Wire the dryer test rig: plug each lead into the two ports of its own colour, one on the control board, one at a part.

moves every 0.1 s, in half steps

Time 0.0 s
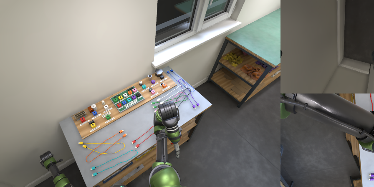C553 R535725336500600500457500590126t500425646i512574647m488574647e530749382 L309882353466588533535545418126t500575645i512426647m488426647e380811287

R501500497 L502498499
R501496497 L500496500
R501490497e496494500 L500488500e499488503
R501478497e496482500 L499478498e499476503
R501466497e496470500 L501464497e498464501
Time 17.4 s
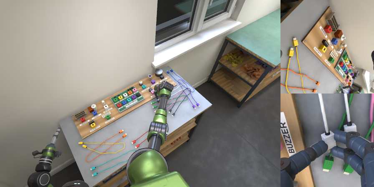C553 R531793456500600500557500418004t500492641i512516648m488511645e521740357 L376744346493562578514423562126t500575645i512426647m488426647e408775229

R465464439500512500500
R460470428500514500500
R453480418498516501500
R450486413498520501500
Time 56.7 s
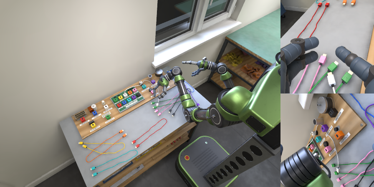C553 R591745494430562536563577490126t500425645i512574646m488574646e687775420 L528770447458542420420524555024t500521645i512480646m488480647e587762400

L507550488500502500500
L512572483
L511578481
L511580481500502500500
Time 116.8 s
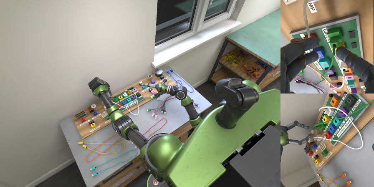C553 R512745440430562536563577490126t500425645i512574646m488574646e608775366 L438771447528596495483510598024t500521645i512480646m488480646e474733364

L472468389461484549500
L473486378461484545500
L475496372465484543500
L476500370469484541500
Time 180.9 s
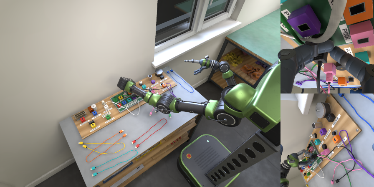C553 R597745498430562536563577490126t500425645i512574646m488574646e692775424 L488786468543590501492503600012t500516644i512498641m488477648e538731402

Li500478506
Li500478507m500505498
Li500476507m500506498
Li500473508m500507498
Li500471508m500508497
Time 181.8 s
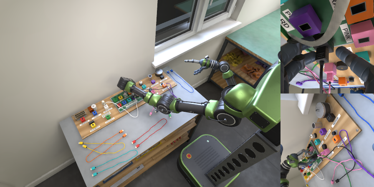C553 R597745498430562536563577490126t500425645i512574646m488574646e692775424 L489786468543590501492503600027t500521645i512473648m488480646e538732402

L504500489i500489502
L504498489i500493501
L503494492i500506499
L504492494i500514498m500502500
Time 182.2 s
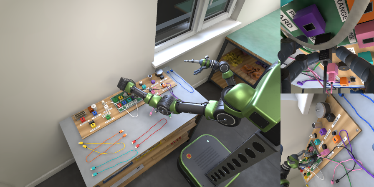C553 R596745498430562536563577490126t500425645i512574646m488574646e692775424 L489786466544590501491504600029t500521645i512465649m488484645e539734401

L505494496i500515497m500501500
Lm500499501
Li500509498m500496501
Li500504499m500495501
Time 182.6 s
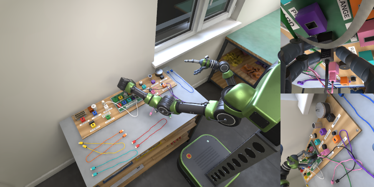C553 R597745498430562536563577490126t500425645i512574646m488574646e692775424 L489786466543590501492503600022t500521645i512479647m488484646e539734400

Li500501500m500496501
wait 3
L504496500
hold
hold
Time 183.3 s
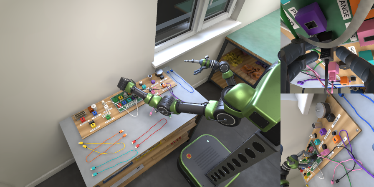C553 R597745498430562536563577490126t500425645i512574646m488574646e692775424 L489786466544590501492503600023t500521645i512480647m488481647e539734401

L504498498
hold
hold
L506496499507510510500t500502500i500498500m500498500
L508494498514518520500
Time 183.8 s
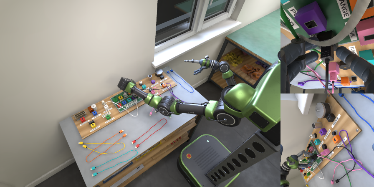C553 R596745498430562536563577490126t500425645i512574646m488574646e692775424 L490785466541591501494501600025t500522645i512479647m488480647e540735400

L511492499520526528500
L513492498521528530500
L513494498521528530500
L512494497521528530500
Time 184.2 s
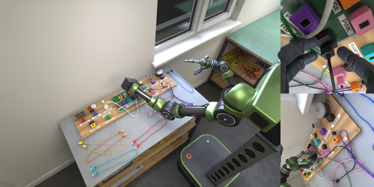C553 R597745498430562536563577490126t500425645i512574646m488574646e692775424 L491785466525596507511490599027t500523645i512478647m488479647e545743397

L512496497521528530500
L511496495520528528500
L511498495520528528500
L511498495521528530500
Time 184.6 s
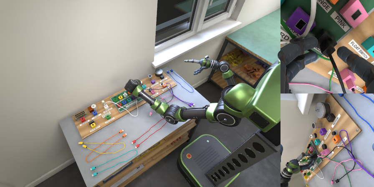C553 R597745498430562536563577490126t500425645i512574646m488574646e692775424 L492784466510598516529482594027t500523645i512478647m488479647e551750394

L511500495521528530500
L511500495521530530500
L508500494521530530500
L508500494520528528500
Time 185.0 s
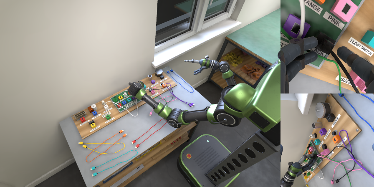C553 R597745498430562536563577490126t500425645i512574646m488574646e692775424 L493785465496596528549478584027t500523645i512478647m488479647e556756390

L506500493514518520500
hold
hold
hold
hold
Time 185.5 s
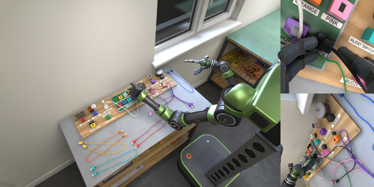C553 R597745498430562536563577490126t500425645i512574646m488574646e692775424 L493785465492594532555477580027t500523645i512478647m488479647e558758387

hold
Lt500496500i500505500m500504500
L502500499499502498500t500495500m500505500
Li500505500m500505500
Lt500495500i500505500m500505500
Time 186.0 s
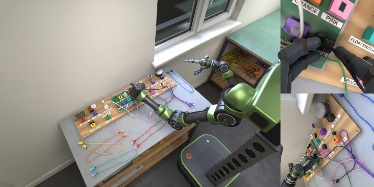C553 R597745498430562536563577490126t500425645i512574646m488574646e692775424 L493785465493594532555477580018t500518645i512483647m488483647e558758387

Lt500495500i500505500m500505500
Lt500495500i500505500m500505500
Lt500495500i500506500m500505500
Lt500495500i500501499m500505500
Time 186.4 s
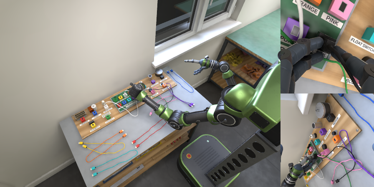C553 R597745498430562536563577490126t500425645i512574646m488574646e692775424 L493785465493594532555477580008t500513645i512487648m488489647e558758388

L503498501t500495500i500500499m500505500
Lt500500499m500505500
L503496501501498502500t500501500m500506500
L502494499m500507499
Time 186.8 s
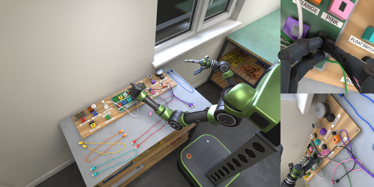C553 R597745498430562536563577490126t500425645i512574646m488574646e692775424 L493785465493594532555477580007t500512645i512485647m488491648e558758387

Lm500508499
Lt500499500m500504498
Lt500483492i500513495m500516492
Lt500470481i500525488m500527484
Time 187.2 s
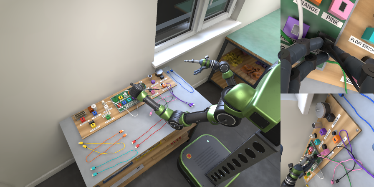C553 R597745498430562536563577490126t500425645i512574646m488574646e692775424 L493785465492594532555477580000t500509644i512486646m488499645e558758387

Lt500464473i500531483m500531480
Lt500467475m500523484
Lt500468476m500520486
Lt500468477
hold
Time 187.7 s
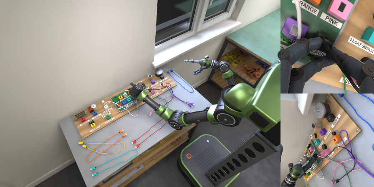C553 R597745498430562536563577490126t500425645i512574646m488574646e692775424 L493785465492594532555477581000t500507643i512486646m488506642e558758387

hold
L502494499
L502490499
L501488497503500496500
L498488496506500490500
L497488495509502487500
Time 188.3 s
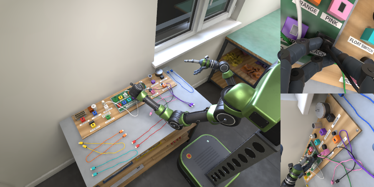C553 R596745498430562536563577490126t500425645i512574646m488574646e692775424 L493785465494594533554475581000t500507643i512486646m488506642e558758387

L497488495512502488500
L500488496505502497500
L504488498496500511500
L507490501486500522500
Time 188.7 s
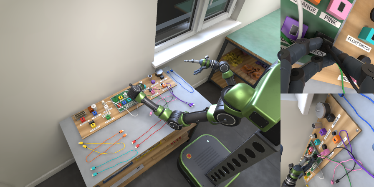C553 R596745498430562536563577490126t500425645i512574646m488574646e692775424 L493785465497594535553472580000t500507643i512486646m488506642e557758387

L508488503482500528500
L508488503486500522500
L504488500495500509500
L501488497506502493500
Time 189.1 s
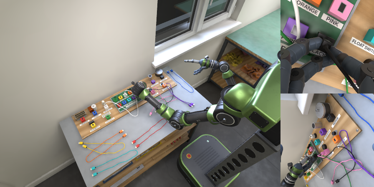C553 R596745498430562536563577490126t500425645i512574646m488574646e692775424 L494785465485595527555485582000t500506643i512485647m488506642e560759388

L497488493515502480500
L497488493518502476500
L497490493516500482500
L500490496506500495500
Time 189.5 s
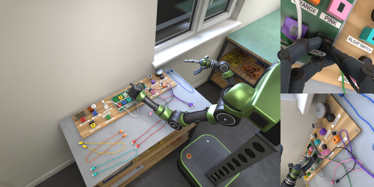C553 R596745498430562536563577490126t500425645i512574646m488574646e692775424 L493784465496594535554473580000t500506643i512485647m488506642e557758387

L504490498497500508500
L504490498493500512500
L504490498
hold
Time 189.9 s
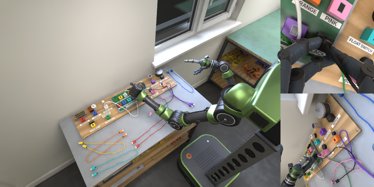C553 R596745498430562536563577490126t500425645i512574646m488574646e692775424 L493784465492594532554477581000t500506643i512485647m488506642e558758387

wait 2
L503490496
hold
L503490496503502496500
L500488496506502490500
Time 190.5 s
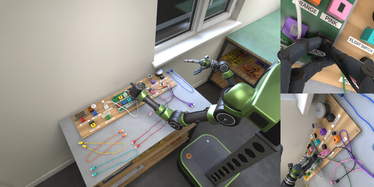C553 R596745498430562536563577490126t500425645i512574646m488574646e692775424 L493784465493594532554476581000t500506643i512485647m488506642e558758387

L499488494509502487500
L497490495510500489500
L501490497505500497500
L504490498496500511500
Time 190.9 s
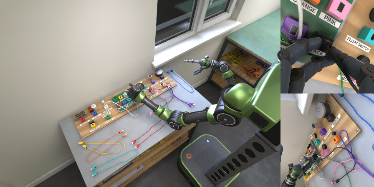C553 R596745498430562536563577490126t500425645i512574646m488574646e692775424 L493784465498593536553471580000t500506643i512485647m488506642e557757387

L507490501488500521500
L510490502482502528500
L510488502486502522500
L506488499494502510500
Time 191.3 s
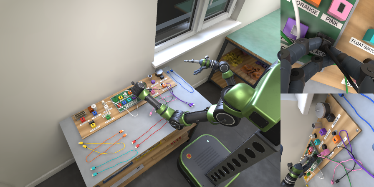C553 R596745498430562536563577490126t500425645i512574646m488574646e692775424 L494784465485595528556485581000t500506643i512485647m488506642e560759388

L503488496503500496500
L500488496509500487500
L500488496509500487500
hold
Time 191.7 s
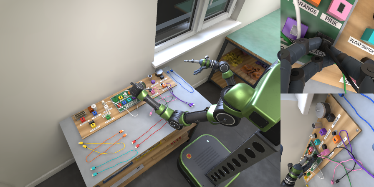C553 R596745498430562536563577490126t500425645i512574646m488574646e692775424 L493784465491595531555479581000t500506643i512485647m488506642e559758388

hold
hold
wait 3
L503488496505502496500
L500488496508502489500
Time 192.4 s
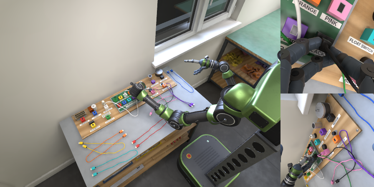C553 R596745498430562536563577490126t500425645i512574646m488574646e692775424 L493784465492595532554477581000t500506643i512485647m488506642e558758388

L499488494511502486500
L499488494510500489500
L501488497504500498500
L504488500494500512500
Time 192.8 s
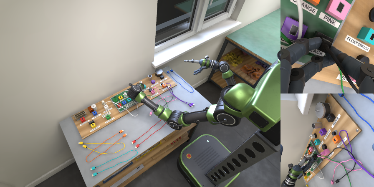C553 R596745498430562536563577490126t500425645i512574646m488574646e692775424 L493784465498593536553470580000t500506643i512485647m488506642e557757387

L509490500486500522500
L510490502482500528500
L510488502
L506488499495502509500
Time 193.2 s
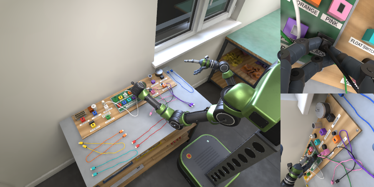C553 R596745498430562536563577490126t500425645i512574646m488574646e692775424 L494784465486595528555484582000t500506643i512485647m488506642e560759388

L503488496503502496500
L500488496510502489500
L500488496509500487500
hold
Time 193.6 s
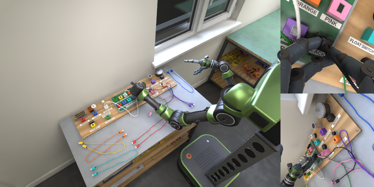C553 R596745498430562536563577490126t500425645i512574646m488574646e692775424 L493784465490595531555479581000t500505643i512485647m488506642e559758388

hold
hold
hold
hold
L503488496
